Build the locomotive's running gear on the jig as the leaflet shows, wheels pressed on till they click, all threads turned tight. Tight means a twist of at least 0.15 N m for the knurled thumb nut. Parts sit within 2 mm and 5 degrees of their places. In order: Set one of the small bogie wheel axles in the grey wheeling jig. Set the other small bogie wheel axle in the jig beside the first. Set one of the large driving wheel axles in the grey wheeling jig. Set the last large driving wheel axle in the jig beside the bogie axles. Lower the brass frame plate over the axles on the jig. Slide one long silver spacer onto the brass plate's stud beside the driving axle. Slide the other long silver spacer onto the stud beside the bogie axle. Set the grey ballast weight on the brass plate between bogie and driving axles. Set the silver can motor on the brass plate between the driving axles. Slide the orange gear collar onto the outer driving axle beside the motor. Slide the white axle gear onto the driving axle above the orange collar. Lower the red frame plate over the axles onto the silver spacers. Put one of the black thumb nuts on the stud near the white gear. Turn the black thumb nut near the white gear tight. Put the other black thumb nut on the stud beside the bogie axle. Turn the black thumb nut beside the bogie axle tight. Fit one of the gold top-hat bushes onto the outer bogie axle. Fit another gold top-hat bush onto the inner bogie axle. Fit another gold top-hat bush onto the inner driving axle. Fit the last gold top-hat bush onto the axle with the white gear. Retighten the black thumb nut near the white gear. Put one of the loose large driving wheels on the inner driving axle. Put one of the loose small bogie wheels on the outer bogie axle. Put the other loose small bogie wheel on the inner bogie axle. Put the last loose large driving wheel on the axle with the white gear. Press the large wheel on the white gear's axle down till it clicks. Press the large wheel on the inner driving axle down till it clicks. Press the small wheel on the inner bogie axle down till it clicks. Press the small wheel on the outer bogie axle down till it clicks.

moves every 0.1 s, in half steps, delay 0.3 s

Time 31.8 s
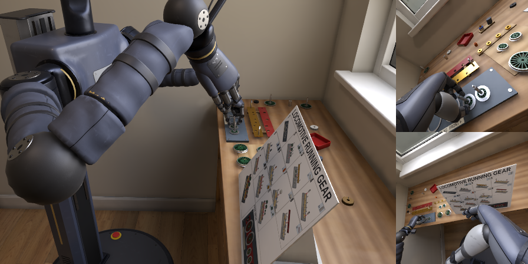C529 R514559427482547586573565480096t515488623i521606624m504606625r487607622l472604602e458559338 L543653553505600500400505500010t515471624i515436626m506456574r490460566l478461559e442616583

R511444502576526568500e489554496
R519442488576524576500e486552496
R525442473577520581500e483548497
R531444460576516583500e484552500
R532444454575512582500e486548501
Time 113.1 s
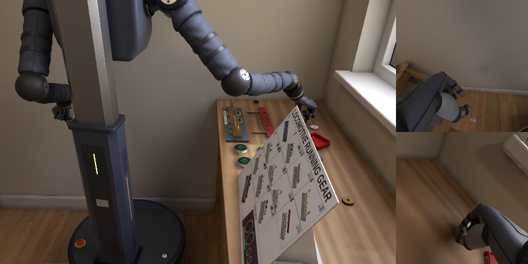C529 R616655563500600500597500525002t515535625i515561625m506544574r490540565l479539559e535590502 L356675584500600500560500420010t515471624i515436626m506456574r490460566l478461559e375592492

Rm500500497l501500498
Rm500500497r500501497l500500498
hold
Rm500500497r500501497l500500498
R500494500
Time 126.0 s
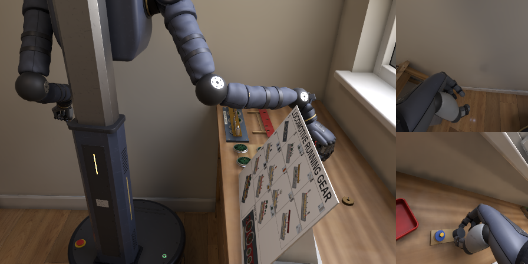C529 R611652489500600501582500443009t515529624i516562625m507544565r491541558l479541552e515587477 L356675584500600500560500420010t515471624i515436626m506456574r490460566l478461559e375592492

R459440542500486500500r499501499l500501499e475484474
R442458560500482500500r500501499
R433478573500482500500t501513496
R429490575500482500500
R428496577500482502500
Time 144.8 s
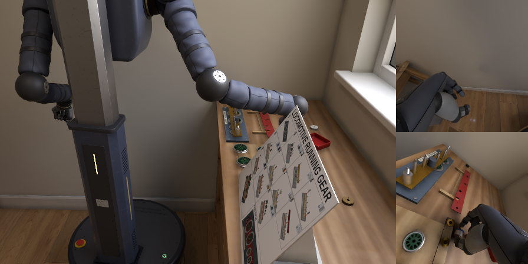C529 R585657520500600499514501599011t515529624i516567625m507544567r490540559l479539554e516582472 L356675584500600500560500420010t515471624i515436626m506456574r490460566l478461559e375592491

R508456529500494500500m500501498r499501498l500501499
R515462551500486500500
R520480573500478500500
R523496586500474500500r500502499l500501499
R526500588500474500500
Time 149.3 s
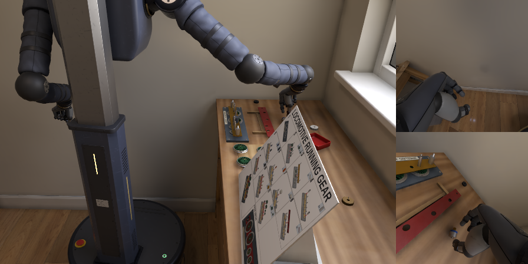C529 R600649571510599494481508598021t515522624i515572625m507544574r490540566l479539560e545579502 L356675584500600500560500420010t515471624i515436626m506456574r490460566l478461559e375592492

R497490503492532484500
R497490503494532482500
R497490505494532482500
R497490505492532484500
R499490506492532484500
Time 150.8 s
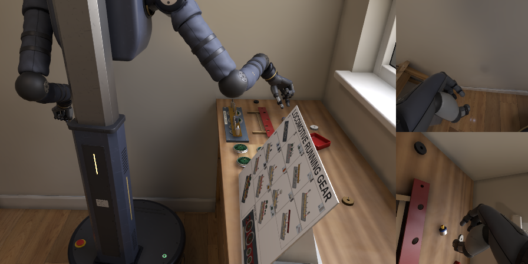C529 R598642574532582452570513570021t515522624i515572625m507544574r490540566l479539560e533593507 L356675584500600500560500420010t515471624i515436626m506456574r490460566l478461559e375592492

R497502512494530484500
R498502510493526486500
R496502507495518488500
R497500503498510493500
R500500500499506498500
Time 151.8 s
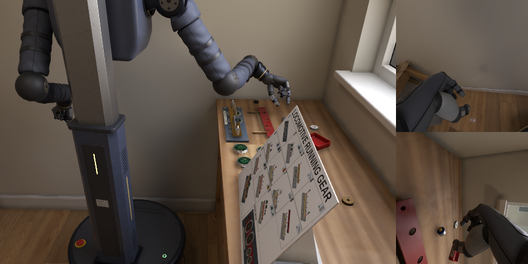C529 R596641578526570434593500536021t515522624i515572625m507544574r490540566l479539560e530600527 L356675584500600500560500420010t515471624i515436626m506456574r490460566l478461559e375592492

R509534480
R509540478
R507544481
R505544487
R504540493e501502502
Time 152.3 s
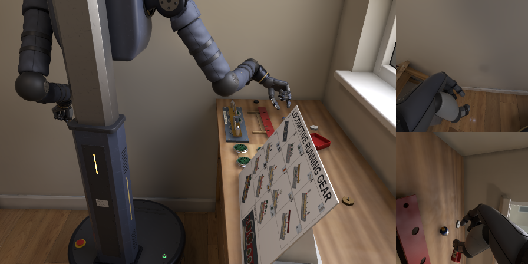C529 R597646575526570434593500536021t515522624i515572625m507544574r490540566l479539560e529600526 L356675584500600500560500420010t515471624i515436626m506456574r490460566l478461559e375592492

R503532497
R500516498
hold
R500500500
hold
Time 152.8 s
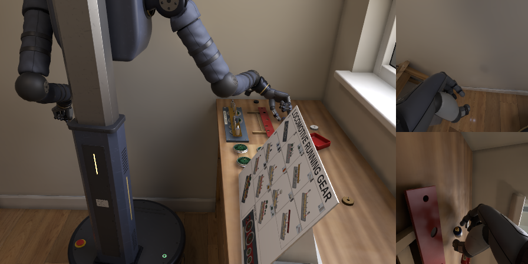C529 R599657572526570433593500536021t515522624i515572625m507544574r490540566l479539560e528601526 L356675584500600500560500420010t515471624i515436626m506456574r490460566l478461559e375592491

Rt500504500i500496500
Ri500495500
Rt500504500i500495500
Rt500504500i500495500
Ri500495500
Rt500504500i500495500
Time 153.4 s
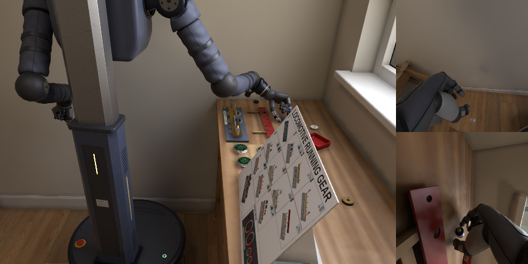C529 R599657572526570434593500536017t515525624i515569626m507544574r490540566l479539560e528601526 L356675584500600500560500420010t515471624i515436626m506456574r490460566l478461559e375592491

Rt500504500i500494500
Rt500499500i500498500
Rt500505499i501494498m500500499l500500499
Rt501511497i502489496m500500497r500500497l501500497
Rt501515495i502487495
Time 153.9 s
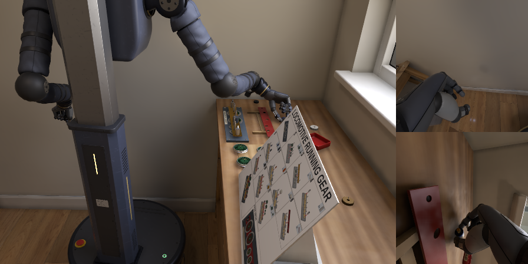C529 R599657572526570434593500536009t515529624i515563626m507544574r490540566l479539560e528601526 L356675584500600500560500420010t515471624i515436626m506456574r490460566l478461559e375592491

Rt501515496m500500497r500500497l501501497
Rt501515496i502487496m500500497r500500497l501500497
Rm500500497r500500497l500500498
Rm500500497r500500497l500500498
R500498500
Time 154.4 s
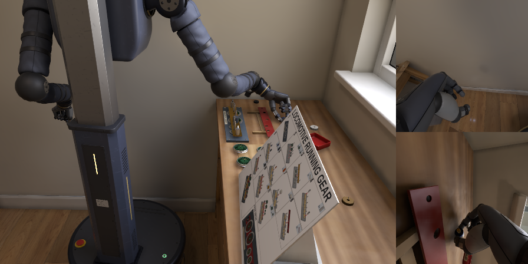C529 R599657572526570434593500536008t515530624i516561625m507544571r490540563l479539557e528601526 L356675584500600500560500420010t515471624i515436626m506456574r490460566l478461559e375592491

R500488500i502485495m500500497r500501497l500501498
R500476498502500500500
R500474498511500507500m500500497l500501498
R500476498520498513500
R501476496525496514500m500501498r499501499l500501499
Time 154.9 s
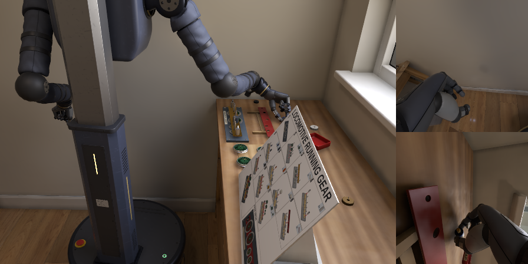C529 R599656572526570434593500536007t515530624i516561625m507544567r490540559l479540553e528601525 L356675584500600500560500420010t515471624i515436626m506456574r490460566l478461559e375592491

R501474496529496515500
R499474496529496515500
R499474496529496515500r500502499l500501500
R497476495527496517500
R493478494527496517500
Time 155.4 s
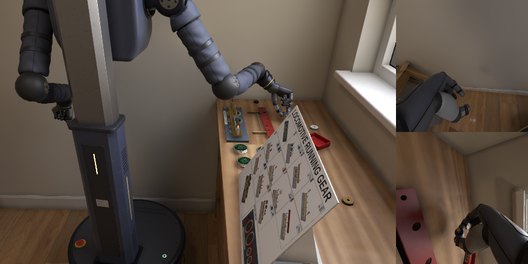C529 R599650572519584448592503539008t515530624i515561625m507545563r490541557l478541551e529600517 L356675584500600500560500420010t515471624i515436626m506456574r490460566l478461559e375592491

R489482495527496515500
R485484494529496515500
R483488494529496517500
R481492493527496517500
R481494493527496515500
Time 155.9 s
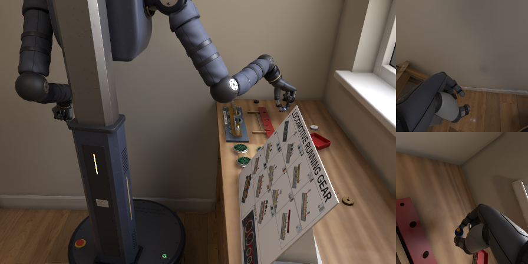C529 R597645572507596473590506543008t515530624i515561625m507545563r490543556l478542551e526599507 L356675584500600500560500420010t515471624i515436626m506456574r490460566l478461559e375592491

R481496491529496515500
R481496491529496517500
R481496493527496517500
R481498495527496515500
R481500493529496515500
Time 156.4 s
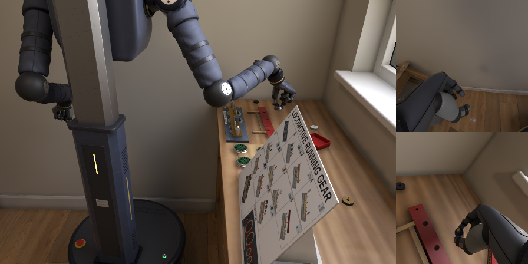C529 R591643571493600500587506548008t515530624i515561625m507545563r490543556l478542551e521599499 L356675584500600500560500420010t515471624i515436626m506456574r490460566l478461559e375592491

R481500493529496515500
R481502493527496517500
R481508493527496517500
R483512494529496515500
R487518495529496515500
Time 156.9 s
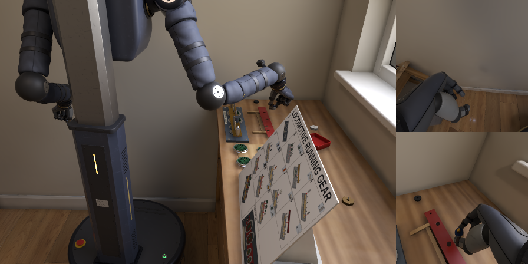C529 R586642570478594526584505554008t515530624i515561625m507545563r490543556l478542551e515599493 L356675584500600500560500420010t515471624i515436626m506456574r490460566l478461559e375592491

R493522496527496517500
R497522497527496517500
R499522498523496514500
R500524498515498508500
R500524500
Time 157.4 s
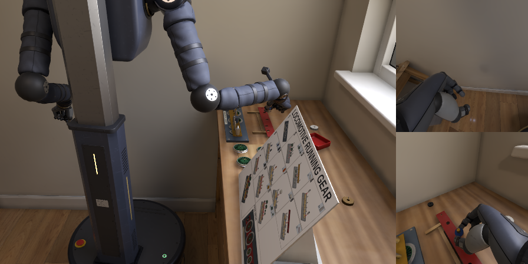C529 R581645569463580547581503558008t515530624i515561625m507545563r490543556l478542551e511600493 L356675584500600500560500420010t515471624i515436626m506456574r490460566l478461559e375592491

R498516500
hold
hold
hold
R500502498
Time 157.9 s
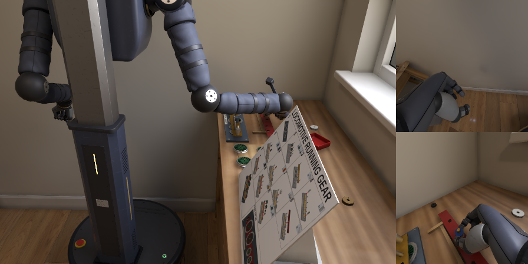C529 R581651569457571556580502560008t515530624i515561625m507545563r490543556l478542551e511602497 L356675584500600500560500420010t515471624i515436626m506456574r490460566l478461559e375592491

R502506499
R502510500
R500510500
R500510500
R500508500
R500506500
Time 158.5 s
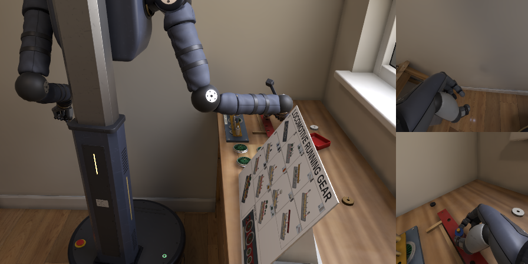C529 R581652569457571556580502560008t515530624i515561625m507545563r490543556l478542551e511602498 L356675584500600500560500420010t515471624i515436626m506456574r490460566l478461559e375592491

R500506500
hold
hold
hold
Rt501507498i501493498
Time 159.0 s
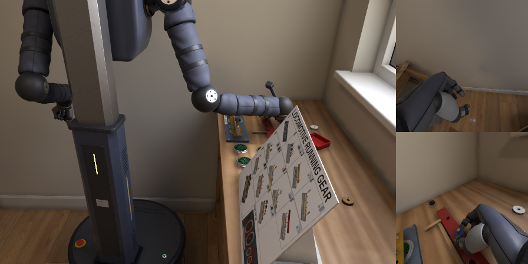C529 R581654569457571556580502560008t515530624i515561625m507545563r490543556l478542551e511603499 L356675584500600500560500420010t515471624i515436626m506456574r490460566l478461559e375592491

Rt501500500i500499500
Rt500499500i500501500
Rt500498500i500503500
Rt500497500i500504500
Rt500493500i500509500m500500502r500499502l500499501
Rt500495500i500507500m500498506r500497503l501498505
Rm499500506r500499505l500499503
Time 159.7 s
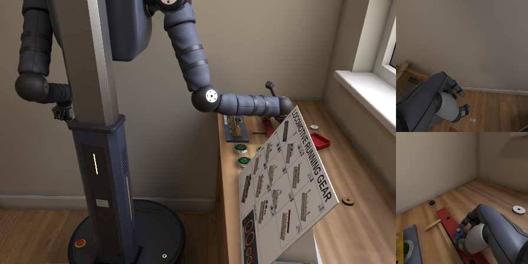C529 R581654569457571556580502560012t515527624i515564626m507545563r490543556l478542551e511603499 L356675584500600500560500420010t515471624i515436626m506456574r490460566l478461559e375592491

Rm499500506r500499503l501498503
Rm500500505r500500502l501498503
Rm500500502r500500502
Rm500500502r500500502
Rr500500502l500500502
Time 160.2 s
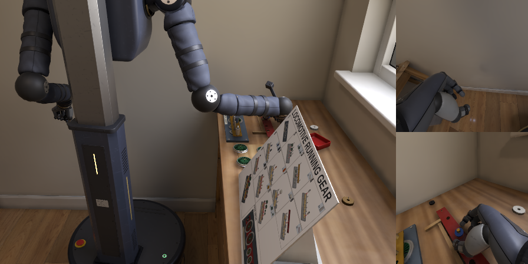C529 R581654569457571556580502560021t515522624i515572626m506544571r490541561l478539555e511603499 L356675584500600500560500420010t515471624i515436626m506456574r490460566l478461559e375592491

Rr500500502
Rm500500501r500500502
R500500502497502497500r500500502
R498498501491504496500
R496498501483508492500
R496498501480510489500
R496498501476512488500
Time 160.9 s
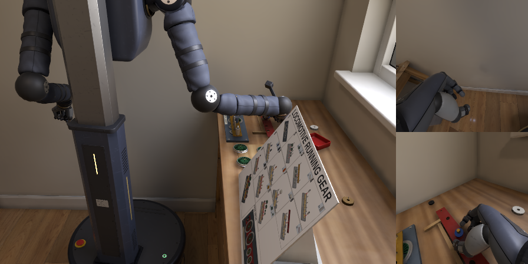C529 R581654569459573555581502559021t515522624i515572626m506544574r490541565l478538559e511603499 L356675584500600500560500420010t515471624i515436626m506456574r490460566l478461559e375592491

R497496503474514488500
R497496503474514488500
R495498505474512488500
R495498505475512486500
R497498503475514486500
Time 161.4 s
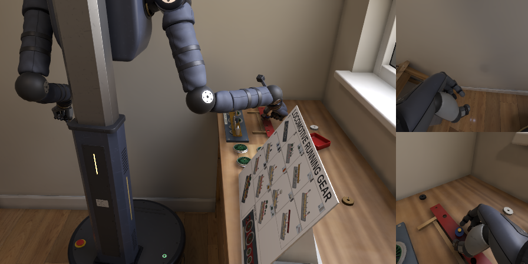C529 R581654569472587541587505549021t515522624i515572626m506544574r490541566l478538559e507602494 L356675584500600500560500420010t515471624i515436626m506456574r490460566l478461559e375592491

R497498503474514488500
R497498503472514487500
R497498503473514485500e490512524
R497498503474512488500e503504513
R497500503478510489500e507502512
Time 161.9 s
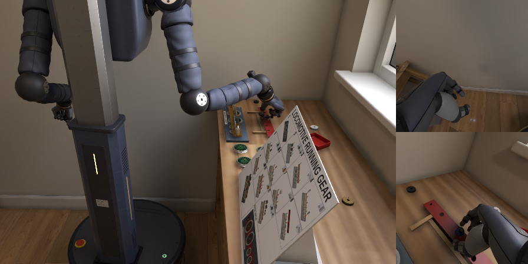C529 R580654570487597522593504536021t515522624i515572626m506544574r490541566l478538559e502605498 L356675584500600500560500420010t515471624i515436626m506456574r490460566l478461559e375592491

R500500502484508490500
R500500502487506493500
R498498501492504498500
hold
hold
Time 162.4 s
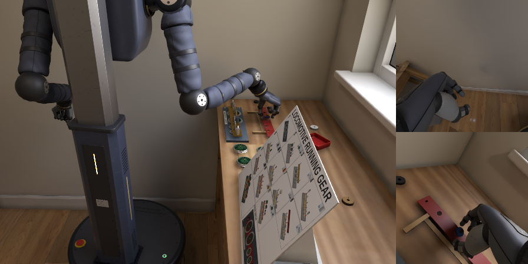C529 R580654570499600503596500526021t515522624i515572626m506544574r490541566l478538559e501607503 L356675584500600500560500420010t515471624i515436626m506456574r490460566l478461559e375592491

hold
R502502500t500505500i500494500
R500502502
R500500502i500494500
Rt500504500i500494500
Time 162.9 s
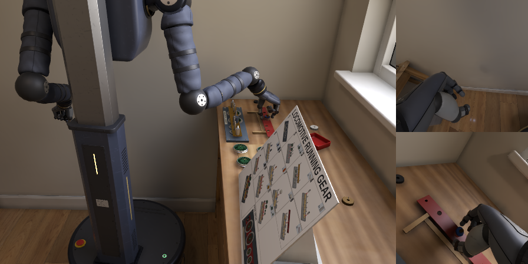C529 R580654570500600500597500525020t515522624i515571626m506544574r490541566l478538559e501608504 L356675584500600500560500420010t515471624i515436626m506456574r490460566l478461559e375592492

Rt500504500i500494500
Rt500504500i500493500
Rt500501500i500496499
Rt500507498i501492497m500500499r500500499l501501499
Rt501513496i502487495m500500497r500500497l501501498
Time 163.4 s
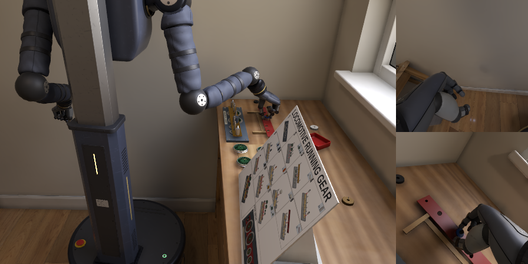C529 R580654570500600500597500525010t515528624i515562626m506544574r490541566l478538559e501608504 L356675584500600500560500420010t515471624i515436626m506456574r490460566l478461559e375592492

Rt501515495i502486495l501501497
Rt502516495m500500497r500500497
R500494500t502515496i502486495m500500497r500500497l500500498
R500486500m500500497l500500498
R500476500m500500497r500500497l500500498
